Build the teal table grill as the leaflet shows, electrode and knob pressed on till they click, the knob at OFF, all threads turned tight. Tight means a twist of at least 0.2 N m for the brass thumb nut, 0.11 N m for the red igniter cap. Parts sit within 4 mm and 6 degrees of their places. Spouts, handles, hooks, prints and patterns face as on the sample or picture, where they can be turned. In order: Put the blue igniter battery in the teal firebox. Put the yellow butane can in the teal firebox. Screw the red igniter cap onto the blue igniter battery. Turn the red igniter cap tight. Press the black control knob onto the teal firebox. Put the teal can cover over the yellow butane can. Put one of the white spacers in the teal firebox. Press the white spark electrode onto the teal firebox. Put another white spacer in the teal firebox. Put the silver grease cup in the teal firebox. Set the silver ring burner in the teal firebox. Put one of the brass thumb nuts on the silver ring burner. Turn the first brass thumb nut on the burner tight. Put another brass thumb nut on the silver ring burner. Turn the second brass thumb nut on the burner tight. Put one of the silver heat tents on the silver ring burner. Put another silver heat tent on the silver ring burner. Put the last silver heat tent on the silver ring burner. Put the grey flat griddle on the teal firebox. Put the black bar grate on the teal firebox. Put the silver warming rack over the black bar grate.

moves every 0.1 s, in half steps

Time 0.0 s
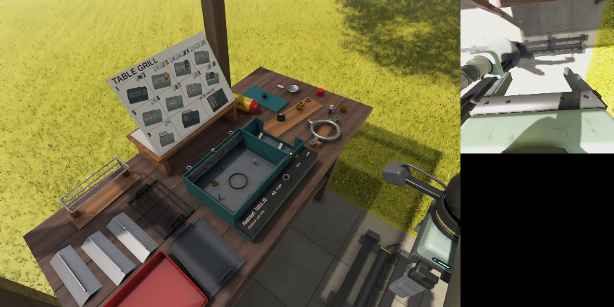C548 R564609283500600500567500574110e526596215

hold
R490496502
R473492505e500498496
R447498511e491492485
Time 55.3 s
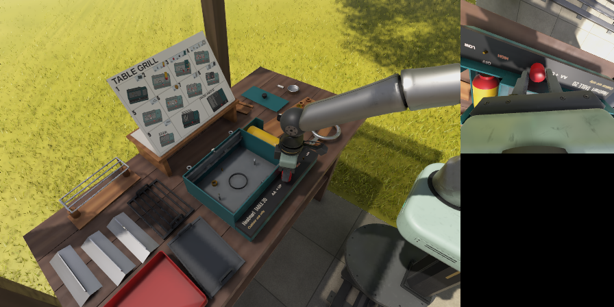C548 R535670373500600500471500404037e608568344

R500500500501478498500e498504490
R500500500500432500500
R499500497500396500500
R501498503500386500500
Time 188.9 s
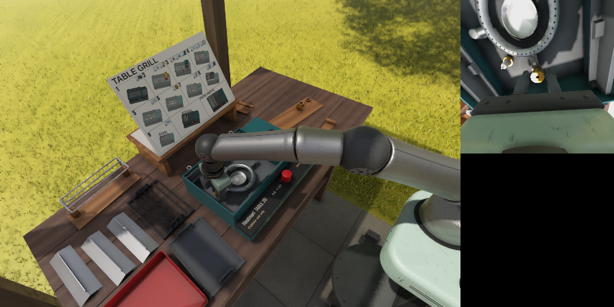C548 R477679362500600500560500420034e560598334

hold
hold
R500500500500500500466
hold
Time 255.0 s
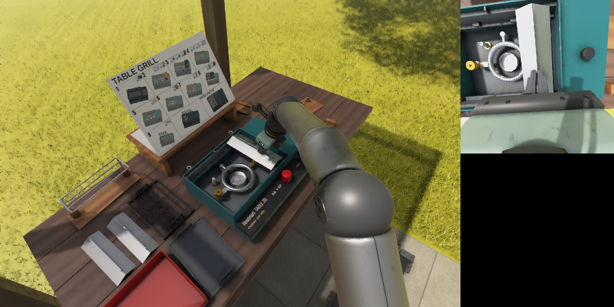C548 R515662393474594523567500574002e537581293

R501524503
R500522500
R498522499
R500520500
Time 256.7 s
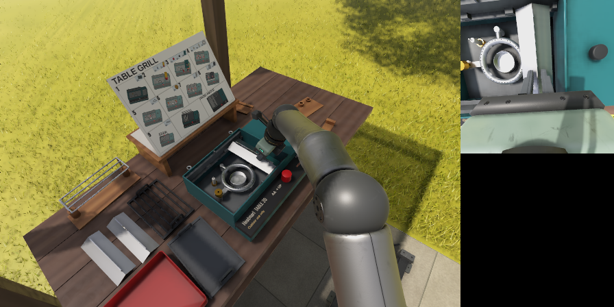C548 R515669393474594522566500575015e537583295

R506478496
R502460490498500499500
R487444476497500497500
R464440459496498494500
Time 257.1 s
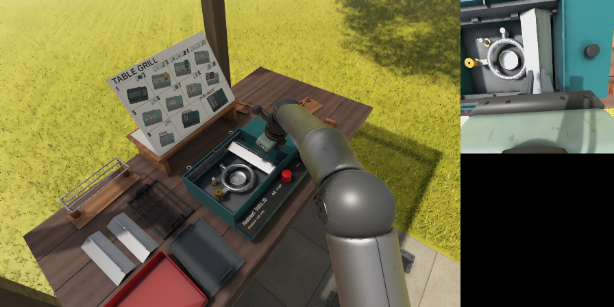C548 R515661391475594522566500575015e536579292

R433452439494498493500
R410474428494498493510
R397492422494498493500
R399502423493498492500
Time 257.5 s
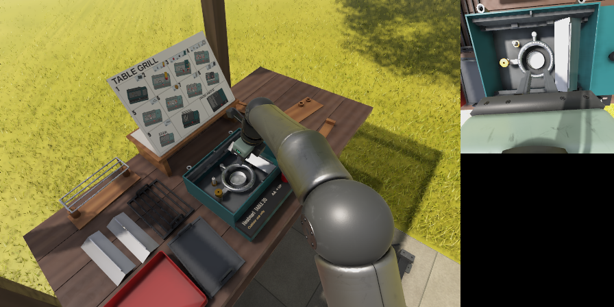C548 R496654376480596518565500576025e527571282

R396508424493498492500
R393510425493498492500
R396512424493496492500
R396512424494496493500
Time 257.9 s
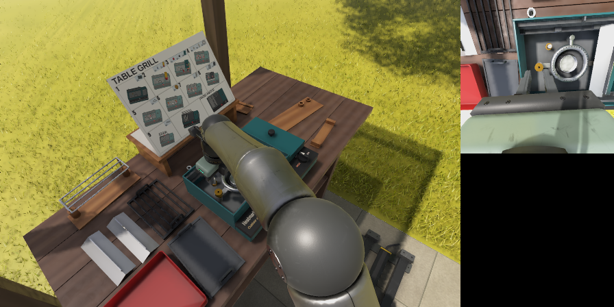C548 R473656360485598512564500577025e515569275

R396510424494498493500
R394510423494498493500
R393510425494498493500
R396510424494498493500
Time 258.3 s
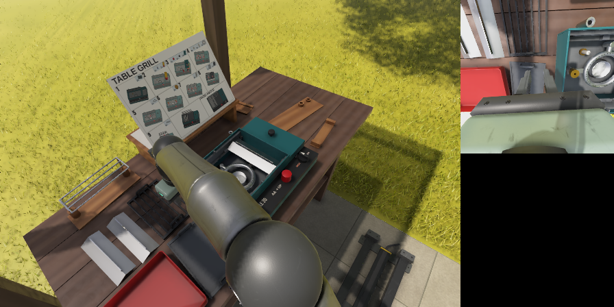C548 R449658344491599508562500578025e503571269

R396510424494498493500
R395512426494498493500
R393512425494498493500
R395514426496498494500
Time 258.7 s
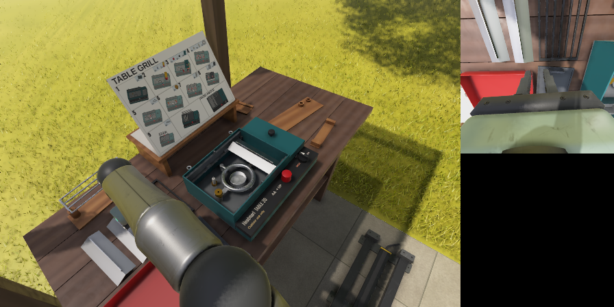C548 R426661328496600503561500579025e490578265

R396522429495498496500
R400536435495498496500
R410556446497498497500
R426566460499498497500
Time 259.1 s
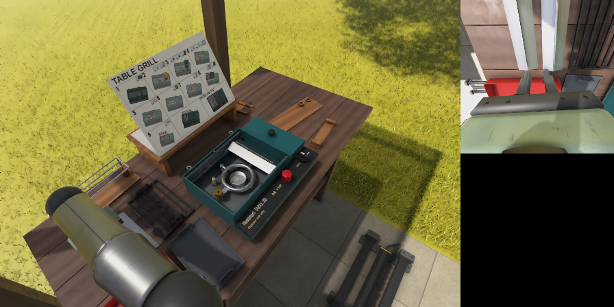C548 R404669314500600500560500580025e476592262

R452570480
R473562497
R486542502499500502500
R491526505
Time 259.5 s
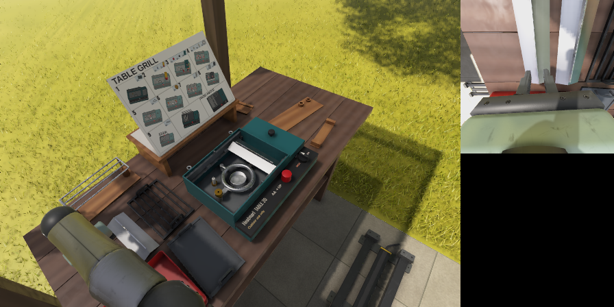C548 R396682312500600500560500580025e470604263

hold
hold
hold
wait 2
R500500500
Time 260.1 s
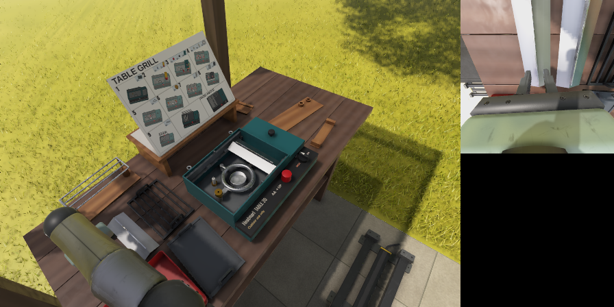C548 R396683312500600500560500580025e470605264

hold
hold
R494518504
R489534506
R491536505
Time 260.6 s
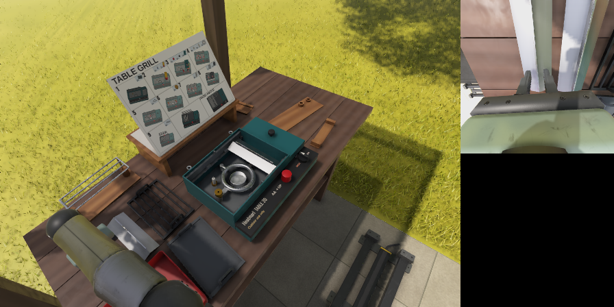C548 R394688313500600500560500580025e469609265

R497526503
R499514502
R500506500
hold
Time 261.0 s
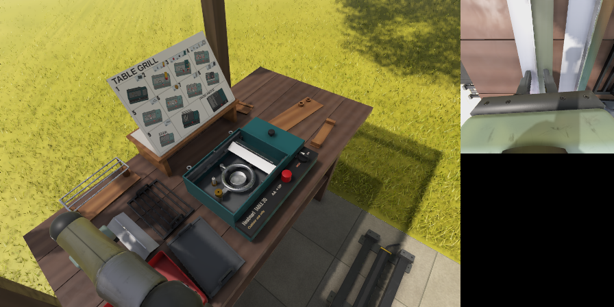C548 R394690313500600500560500580025e468612265

R500502500500500500475
hold
R500500500
hold
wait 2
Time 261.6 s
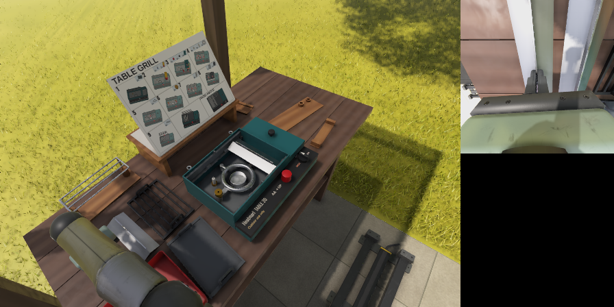C548 R394691313500600500560500580002e468612265

R500480500
R502458501
R510434507
R521416516500502500500
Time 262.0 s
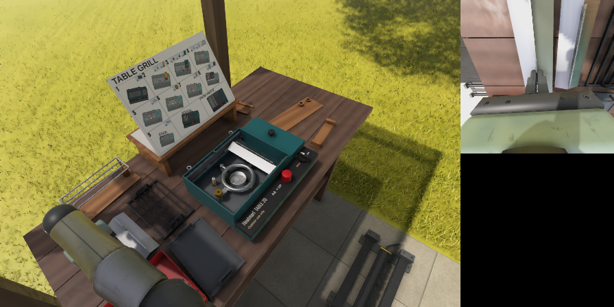C548 R396680314500600500560500580002e469608265

R546410530
R571416543500502500500
R589434556500504500500
R597454562
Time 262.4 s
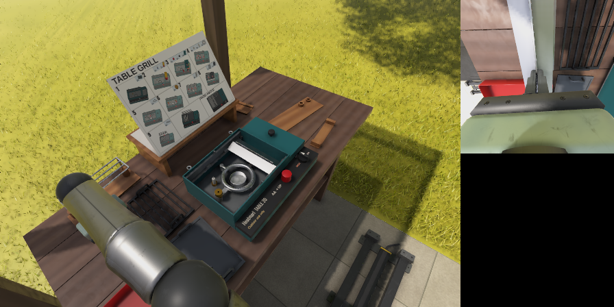C548 R412664324500600500562500579002e479592267

R603470564500502500500e551444512
R606476566500502500500
R606478566500504500500
R605480568
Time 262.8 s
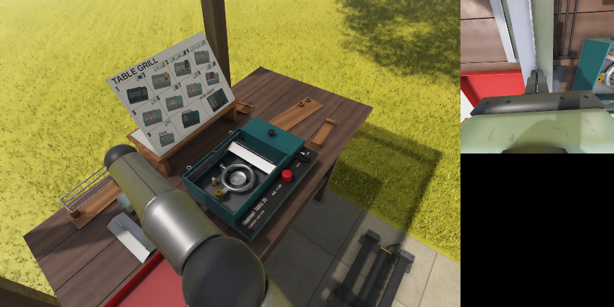C548 R436659338500600500563500577002e491581270

R605480565501502498500
R605480565501502498500
R606478566500504500500
R606480566
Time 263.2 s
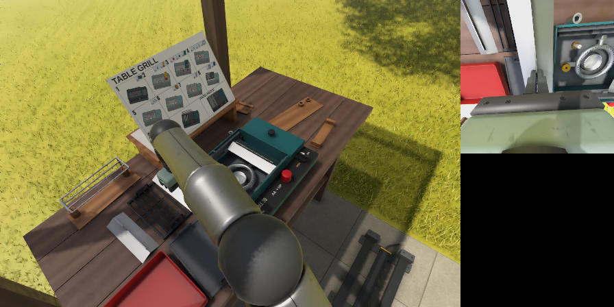C548 R459654352500600500565500576002e502577275

R606480566
R605480565502502501500
R606486566
R605494565501502498500
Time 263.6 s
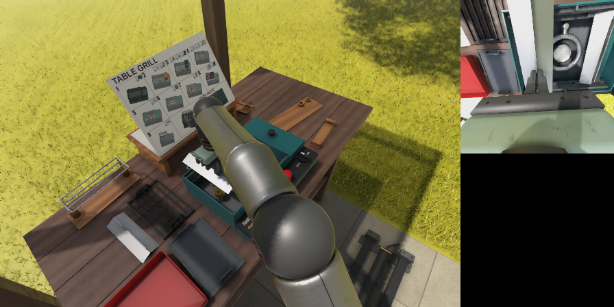C548 R483651366500600500566500575002e513576281

R594510558
R579522549500502500500
R555536534
R530542520
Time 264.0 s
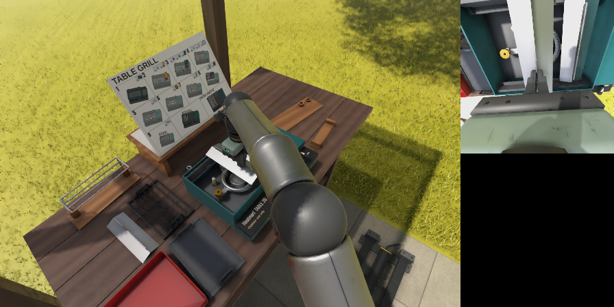C548 R498657375500600500567500575002e519580288

R512536508
R504526502
R501512498
R500502500
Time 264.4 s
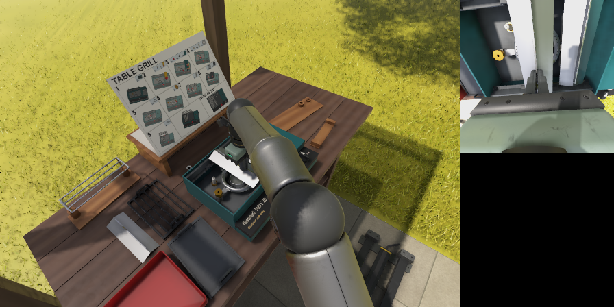C548 R499662375500600500567500575002e520582290

hold
hold
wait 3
R500510500
R502518501501500503500
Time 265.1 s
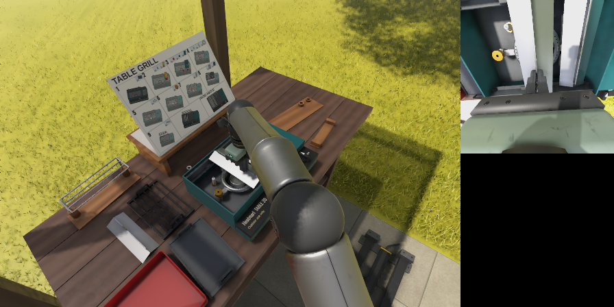C548 R499663375500600500567500575002e520582290

R502524501
R502524501
R500524500
R500520500
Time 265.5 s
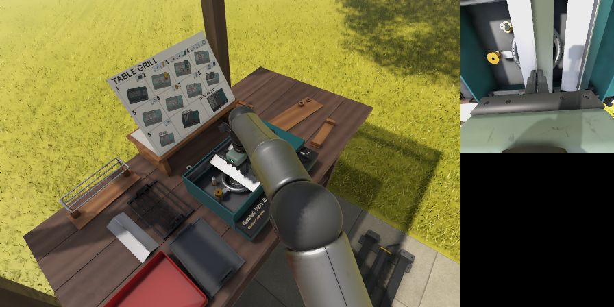C548 R500669375499600500567500575002e520583291

R500514500
R500508500
R500502500
R500502500
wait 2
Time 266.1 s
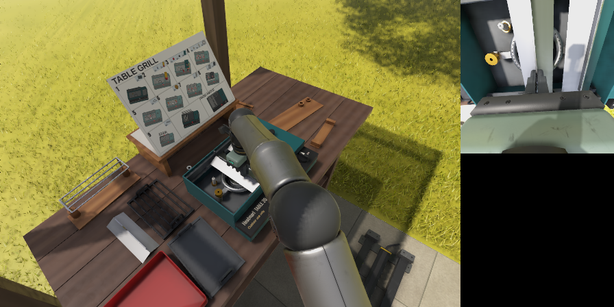C548 R500670375500600500567500575002e519584291

R500502500502500501513
hold
hold
hold
